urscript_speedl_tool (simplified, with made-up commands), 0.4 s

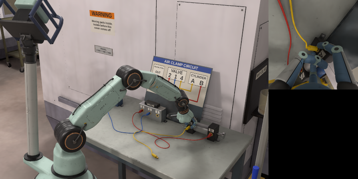R 304 904 1518, 26 90 34, 56 -43 71, 31, tips 0 28 102, 19 10 146, -19 10 146. Base. Camera 958, 0 40 92, 100 1 0

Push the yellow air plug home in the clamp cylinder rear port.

speedl(in_tool([0.002, -0.044, -0.005, -0.23, 0.01, 0.00]), a=5)
rq_move(199)
set_thumb([0.000, 0.000, 0.000])
set_index([0.000, 0.000, 0.000])
set_middle([0.000, 0.000, 0.000])
set_base([0.000, 0.000, 0.000])
